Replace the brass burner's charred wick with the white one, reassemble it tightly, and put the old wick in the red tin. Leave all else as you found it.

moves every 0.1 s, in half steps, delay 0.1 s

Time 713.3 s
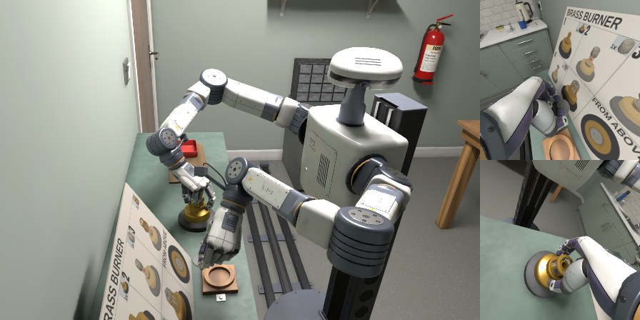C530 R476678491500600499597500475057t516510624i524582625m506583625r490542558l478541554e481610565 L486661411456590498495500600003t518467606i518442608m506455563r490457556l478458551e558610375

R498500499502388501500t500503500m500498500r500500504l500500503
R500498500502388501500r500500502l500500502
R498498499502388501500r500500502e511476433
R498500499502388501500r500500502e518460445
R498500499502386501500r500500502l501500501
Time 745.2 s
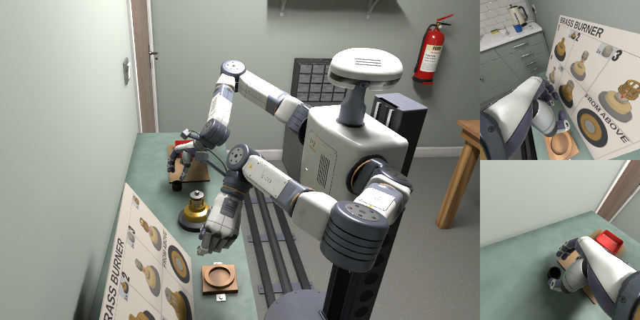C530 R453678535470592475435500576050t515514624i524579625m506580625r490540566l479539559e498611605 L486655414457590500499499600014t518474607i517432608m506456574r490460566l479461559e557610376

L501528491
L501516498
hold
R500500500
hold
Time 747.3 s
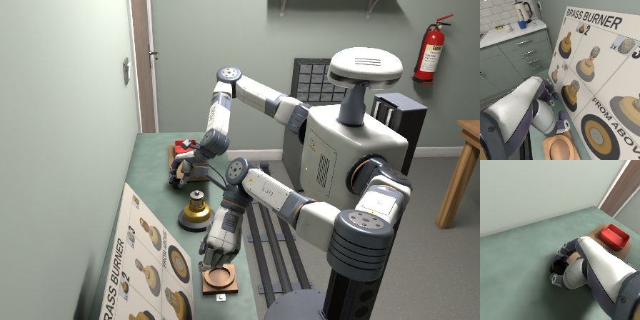C530 R454685535471593475435500576028t515524624i524567625m506569625r490540562l480539556e496616605 L486661410456590498495500600014t518474607i517432608m506456574r490460566l479461559e558612374

R499442531501510498500
R498452554502518497500r500500497l500500498
R498466578501526496500
R498480597501532496500
R497490609502536497500t501512497m500494498r500501498l500501498e550518548
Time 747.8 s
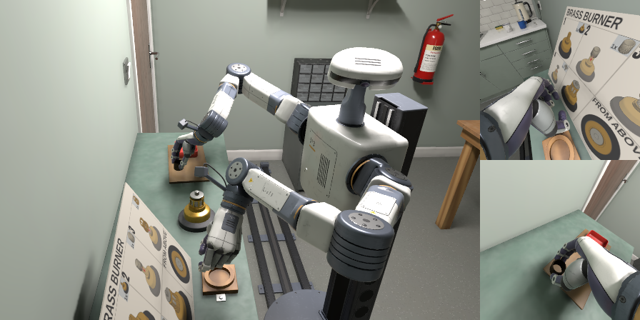C530 R453673551470593481450501587028t515524624i524567625m506569625r491540558l479540553e506616615 L486661410456590498495500600014t518474607i517432608m506456574r490460566l479461559e558612374

R498494611502538497500
R497494609502538497500
R497494609503536499500t501514496i499493498m499493497r499501499l500501499
R496494610503538499500t501515496i499492498m499492497
R497494609502538501500t501514497i499493498m500493497r499502499
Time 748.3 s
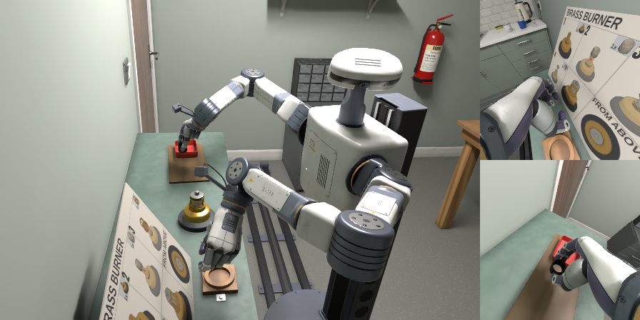C530 R453672581467594493483501598028t515525624i524567625m506568625r490541556l478541551e520624627 L486661410456590498495500600014t518474607i517432608m506456574r490460566l479461559e558612374

R497500602502534501500t501515496i499493498m500492497
R498512585502528501500t501516496i499492498
R501524560502520501500
R501532532502512501500
R499528509
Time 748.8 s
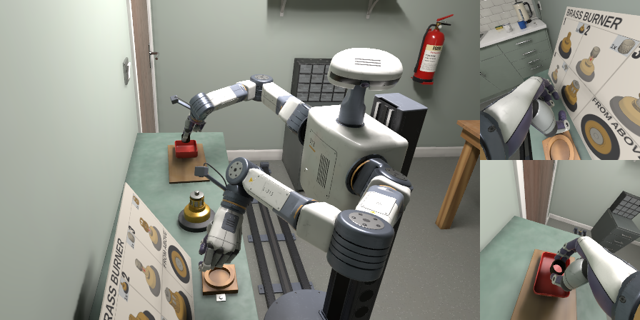C530 R453675601466594501504501600028t515525624i524567625m506568625r490543556l478542551e527630631 L486661411456590498495500600014t518474607i517432608m506456574r490460566l479461559e558612374

hold
hold
hold
R502510501
R502524501499502502500
R502532501
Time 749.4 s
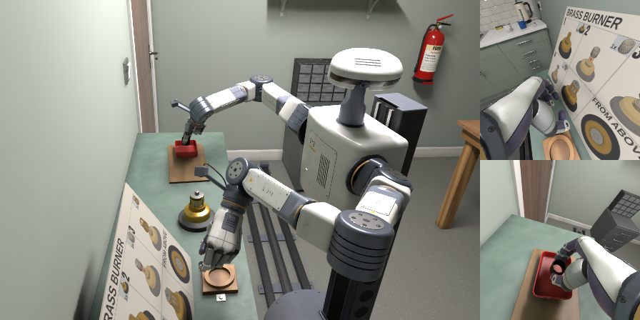C530 R453679601466594502505500600028t515525624i524566625m506568625r490543556l478542551e528630631 L486661410456590498495500600014t518474607i517432608m506456574r490460566l479461559e558612374

R500532500
R499526502
R500518500
R500508500
hold
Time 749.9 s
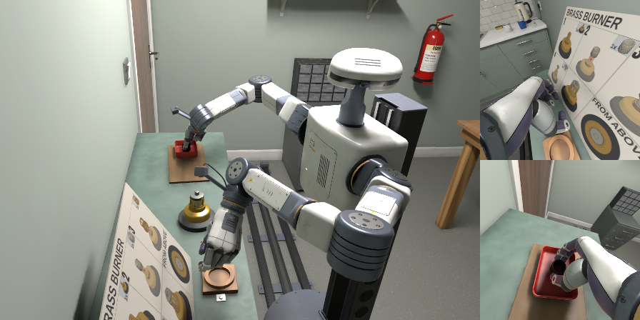C530 R453685601465594502506501600028t515525624i524566625m506568625r490543556l478542551e527631631 L486661410456590498495500600014t518474607i517432608m506456574r490460566l479461559e558612374

hold
R500500500500498500500t500512497i499494499m500494498
R500500500500496500500t500504499i500498499m500498499
R500500500500496500500t500499500i500501500m500501500
R500496500t500497500i500503500m500503500
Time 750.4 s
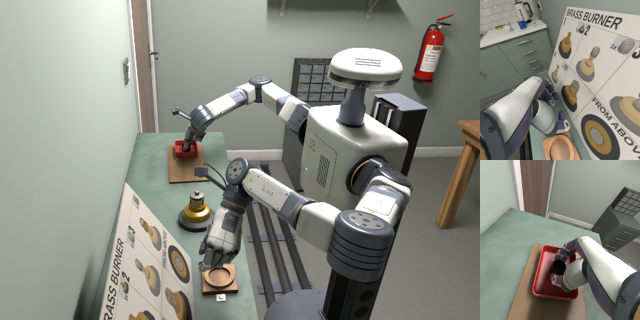C530 R453686601465594501504500600029t515524624i524567625m506569625r490543556l478542551e528631631 L486661410456590498495500600014t518474607i517432608m506456574r490460566l479461559e558612374

R500484500t500495500i500505500m500505500
R500470500t500492500i500511500m500509500r500500503l500499504
R500452500t500494500i500509500m500507500r500499504l500499503
R501434498t500497500i500505500r500498507l501498506
R506418494501494498500r500499504l500500503
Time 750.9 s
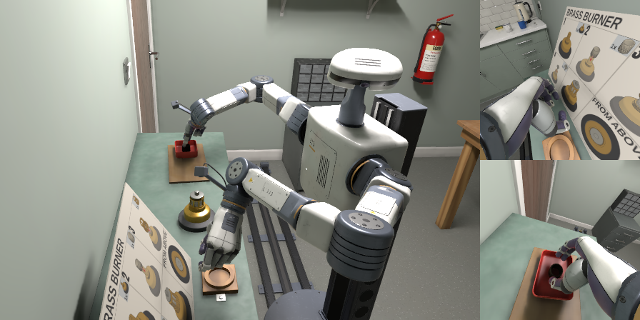C530 R453678601465594501504501600047t515516624i524578625m506578625r490542559l478541554e528631631 L486661410456590498495500600014t518474607i517432608m506456574r490460566l479461559e558612374

R511408491501482498500r500501504l500500503
R518408488500468500500r500500502l500500502
R523418487500460500500r500500502
R521438487500466500500
R514456490500474500500r500499501l501500501
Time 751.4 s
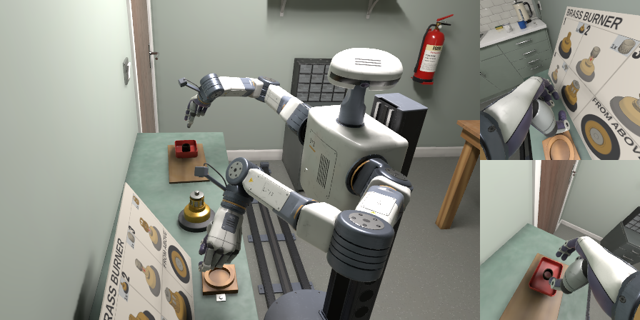C530 R457655598466594493480500598047t515516624i524578625m506578625r490541564l478540558e533632633 L486661410456590498495500600014t518474607i517432608m506456574r490460566l479461559e558612374

R506478494500486500500r500499501
hold
Rr500500501l500499501
Rr500500501
hold
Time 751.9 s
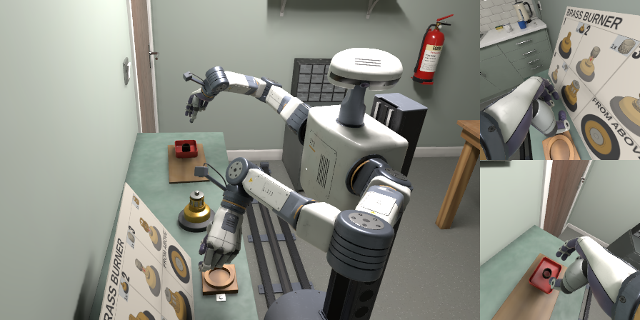C530 R458651597467594490471500596047t515516624i524578625m506578625r490540566l479539559e535633634 L486661410456590498495500600014t518474607i517432608m506456574r490460566l479461559e558612374

hold
hold
hold
hold
hold
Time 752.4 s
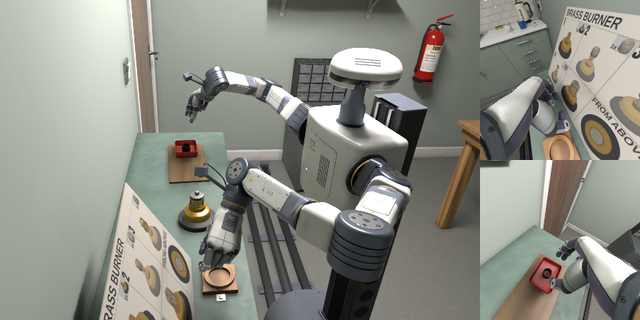C530 R458651597467594490472500596047t515516624i524578625m506578625r490540566l478539560e535633634 L486661410456590498495500600014t518474607i517432608m506456574r490460566l479461559e558612374

done
